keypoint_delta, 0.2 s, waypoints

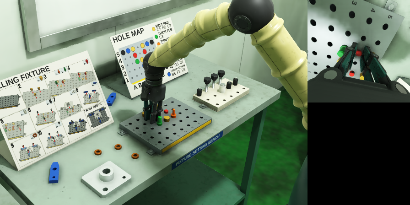R 22 870 1303, 0 100 0, -71 0 71, 20. Camera 913, 2 53 85, 100 -3 0

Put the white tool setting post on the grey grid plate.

R500499500504501496495501505
